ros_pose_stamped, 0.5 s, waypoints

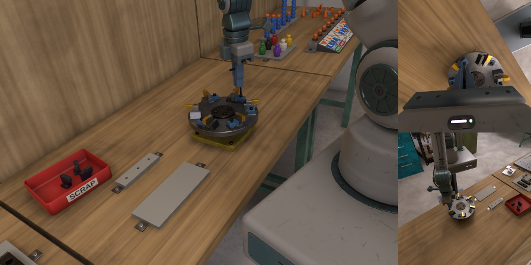R 526 -163 135, -2 0 -100, -93 37 2, 4. Base. Camera -51 444 525, 66 -51 -55, -66 -75 -10
pose: {position: {x: 0.5263, y: -0.1627, z: 0.1346}, orientation: {x: 0.560, y: -0.829, z: -0.006, w: 0.005}}
gripper: {position: 0.0045}
base: {forward: 0.0000, left: 0.0000, turn_left: 0.000}

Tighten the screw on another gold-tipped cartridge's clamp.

pose: {position: {x: 0.5307, y: -0.1689, z: 0.1314}, orientation: {x: 0.006, y: -1.000, z: -0.001, w: 0.006}}
gripper: {position: 0.0000}
